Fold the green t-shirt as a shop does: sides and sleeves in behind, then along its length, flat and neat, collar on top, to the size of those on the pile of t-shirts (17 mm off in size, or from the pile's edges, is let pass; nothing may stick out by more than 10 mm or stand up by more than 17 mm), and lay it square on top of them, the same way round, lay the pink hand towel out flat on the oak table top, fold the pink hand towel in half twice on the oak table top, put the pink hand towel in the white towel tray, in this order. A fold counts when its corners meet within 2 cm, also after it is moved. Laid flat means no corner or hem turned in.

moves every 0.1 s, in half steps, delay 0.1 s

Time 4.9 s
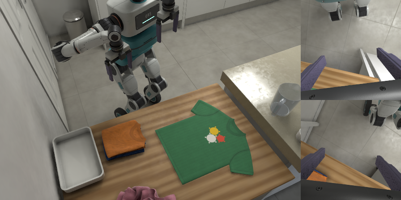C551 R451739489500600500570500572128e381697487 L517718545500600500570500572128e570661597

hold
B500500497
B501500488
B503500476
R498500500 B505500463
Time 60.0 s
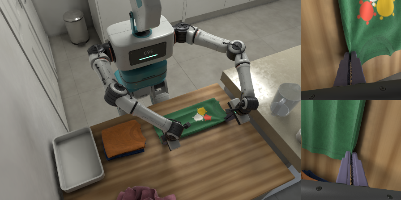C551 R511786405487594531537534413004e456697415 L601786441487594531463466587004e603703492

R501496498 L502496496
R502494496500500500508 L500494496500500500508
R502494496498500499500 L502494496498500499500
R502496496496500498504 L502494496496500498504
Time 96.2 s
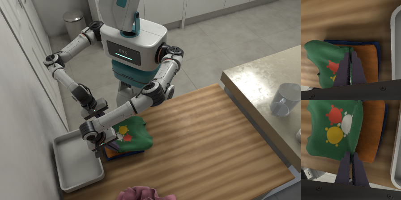C551 R438768420538592495412535468007e366713482 L450768387529594520411534468005e496690408

R483520494 L483520494
R482520492 L482520492
R482520492 L482520492
R483518494 L483518494
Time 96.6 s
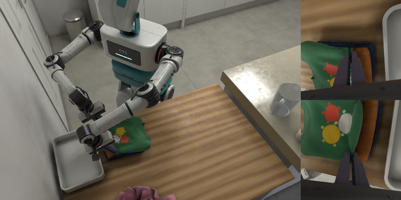C551 R434773419538592495412535468007e365715484 L446773385529594520411534468005e490694410

R485516494 L484518495
R488514495 L485516494
R488514495 L488516495
hold
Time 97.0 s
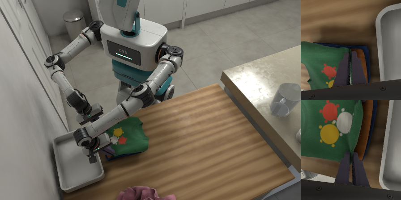C551 R432775418538592495412535468007e365716484 L444775385530593520412535468005e484699413

R492512498
hold
hold
hold
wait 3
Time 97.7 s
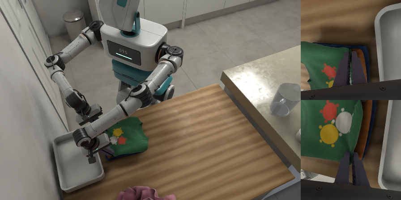C551 R431775418539592495412536468008e365717485 L444775384530593520412536468006e483699413

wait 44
R495508498 L494510497
R495504498 L494508497
R497500499 L496502498
R497496499 L497498499
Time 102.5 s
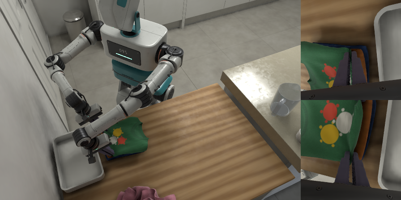C551 R431775418539592495412536468007e365717485 L443775384530593520412535468005e483699413

R495496498500500504500 L494498497
R491496496498500505500 L491498496499500503500
R491500496 L489500497499500503500
R492502498 L491502496
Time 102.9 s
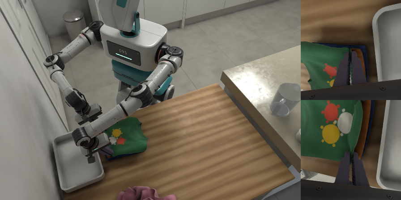C551 R430774417537593495411533468007e365715484 L442774384529594519411534468005e483698413

R495502498 L495502498499500503500
L497502499
hold
hold
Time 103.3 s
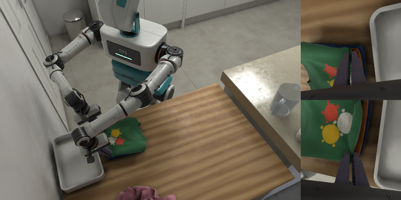C551 R429774417536593495411533468007e365715484 L441774383528594519411533468005e483698413

hold
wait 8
R500498500499500503507 L500500500499500503510
R499496498498500505517 L500498500499500503519
R499496498498500505500 L499496498498500505500
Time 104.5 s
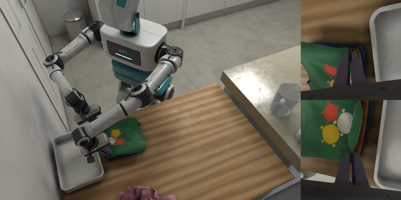C551 R429774417536593494411532468007e365715484 L441774384527594519411532468005e484698413

R497496499498500505525 L497496499498500505527
R497496499 L497494499
R500494500498500504506 L497494499498500505506
R497494499498500505500 L496494498497500506500
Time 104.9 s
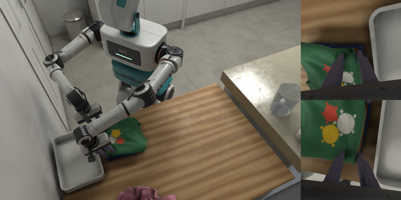C551 R429773417532594493410529467032e365713484 L441773383524595518410529468032e486696412

R495492498498500508504 L498492497498500508504
R495492498498500508500 L496492498498500508500
R496490498496500509500 L496488498498498508500
R497484499496500509500 L496482498496500509500
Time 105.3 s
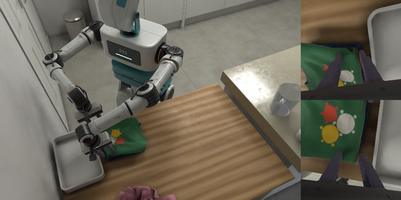C551 R428771417527596492409523467042e365711483 L440772383519597516408523467042e491693410

R500476500496500509504 L497478499497500511504
R505472502496500514500 L503472498496500514500
R515472506495500516500 L514466497494504515500
R527474510498500513500 L525462495495512512500
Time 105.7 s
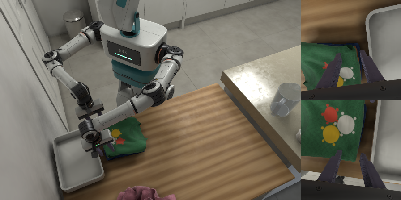C551 R428767417520597489407515466046e366707482 L440767383511599513407515467046e499688408

R535476517502500508500 L534464495498518508500
R545484518503500505500 L543470494498522505500
R553490521503500505500 L551474492498524505500
R555492524503500505500 L553474493497524506500
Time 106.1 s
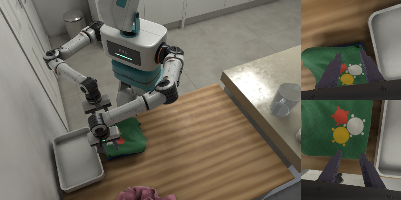C551 R435762420512599488406508466046e371702478 L447759381505599509403507478046e512683406

R555492524503500505500 L553474493497524506500e564480503
R554492522501500506500 L552474494498522505500
R554492522501500506500 L552476494498522505500
R551492522503500505500 L549476493498522505500
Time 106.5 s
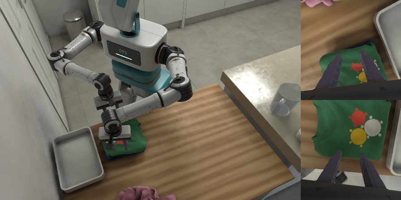C551 R447760425508599490406504467046e379699472 L458754380501600506400502495046e526679406

R546494520503498505500 L544478493498520504500
R536494514502500503500 L534484495499516503500
R524496510501500502500 L524490498499510503500
R512498505 L513494499
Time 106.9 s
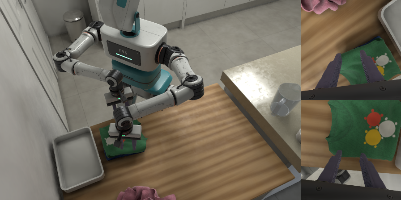C551 R457759429504600492406501466046e388697468 L468749378498600505401498510046e537678408

hold
hold
hold
R503502501501494502500 L502500499500502500500
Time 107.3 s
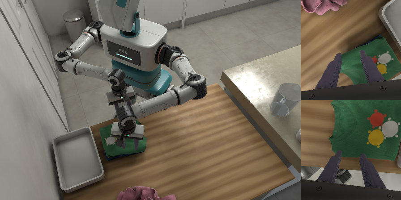C551 R458758429504600492406501466046e389696468 L469748378498600504401497512046e539678408

R503502501501488502500 L503498498500506500500
R504502502501480502500 L508498498499508498500
R505504504501474502500 L512496498499508498500
R506504506503468501500 L514494497497510499500
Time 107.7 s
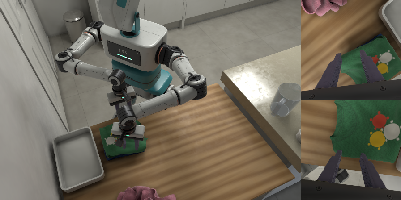C551 R459759430503600493409500458046e389696468 L470748378498600504401498516046e539679408

R505504504504466502500 L514494497498512501500
R506504503502466503500 L514494497498512501500
R507506505501464502503 L516494496499512498500
R506504506501464502500 L514494497499512498500
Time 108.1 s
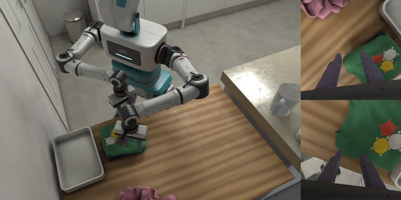C551 R460759431503600495422499437046e391697467 L473747377498600503403498524046e542679409

R506504506502466503500 L513494495497512499500
R506504503502466503500 L514494497497512499500
R506504503502466503500 L514494497500512500500
R506506506503466501500 L514494497500512500500
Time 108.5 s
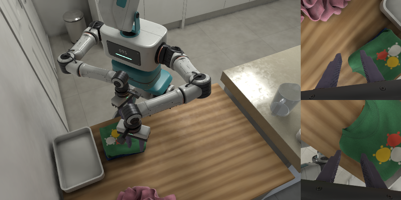C551 R462760432502600497442499419049e393698466 L477745376499600502405499533046e544679409

R506506506503466501500 L516494496497512499500
R505504504502466503500 L516494496497512499500
R505504504502466503500 L514494497497512499500
R506506503501466502500 L515496498500514500500
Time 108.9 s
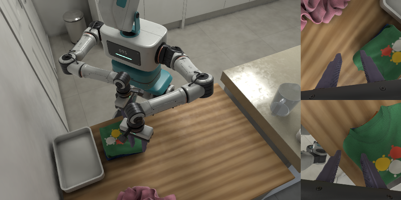C551 R463761433501600499465500406049e395698466 L480744375500600501409500541046e546679410

R506508503500466500500 L516498500500516500500
R506510503500466500500 L519498501500516500500
R505512504500466500500 L520498503500518500500
R504512502500466500500 L521500504500520500500
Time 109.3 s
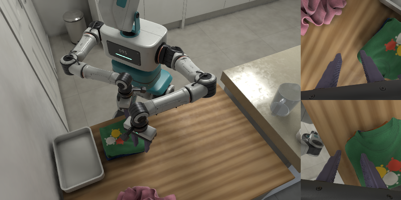C551 R464763434500600500490500400049e396699465 L483743375500600500414500551046e550680411

R504512502500466500500 L521500504500520500500
R506512503500466500500 L520500503500520500500
R506512503500464500500 L520500503500520500500
R504512502500464500500 L518500504500520500500e516498507
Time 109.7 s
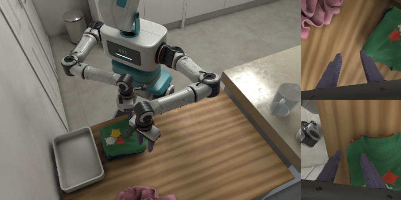C551 R465766434500600500516500401049e397700465 L488743376500600500423500564046e554681412

R504514502500468500500 L518500504500518500500
R503522501500480500500 L516500505500516500500
R502528499500492500500 L514502504500514500500
R500528500 L509500504499510498500
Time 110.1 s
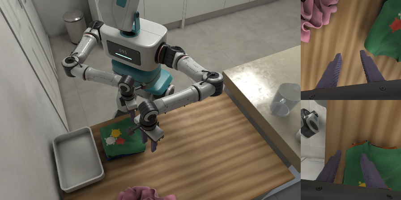C551 R466770435500600500539500408049e397703465 L492743377499600500434500575046e558682414

R498526501 L506500503499508498500
R500522500 L505500502500506500500
R500516500 L505500502502504499500
R500508500
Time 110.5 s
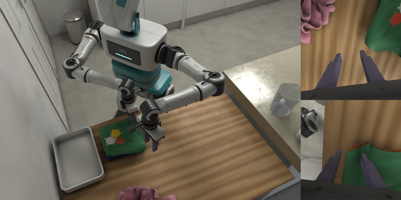C551 R466775435500600500539500408049e397705465 L493743378500600499438500578046e559682415

L500500500500502500500
hold
hold
R500506500
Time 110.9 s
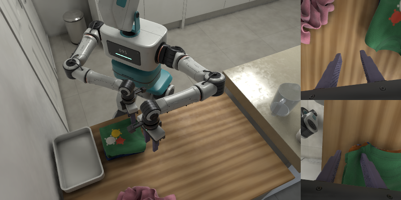C551 R466776435500600500539500408049e397705465 L494743378500600500439500579046e559682415

R500510500
R500510500
hold
hold
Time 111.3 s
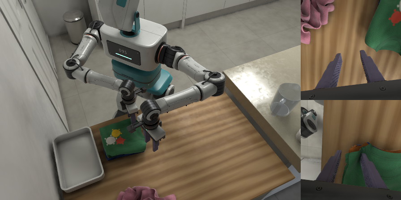C551 R466776435500600499539499408049e397706465 L494743378500600500439500579046e559682415

hold
R500502500512500505500
R500494500524500510500
R501492502527500512500
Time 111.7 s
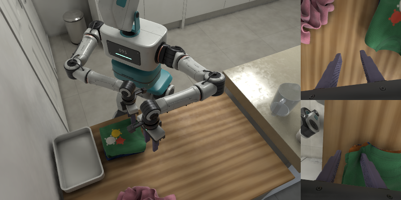C551 R466776435498600504539505408049e399705464 L494743378500600500439500579046e559682415

R501494502521500509497
R500498500511500503500
R500502500504500500491
hold
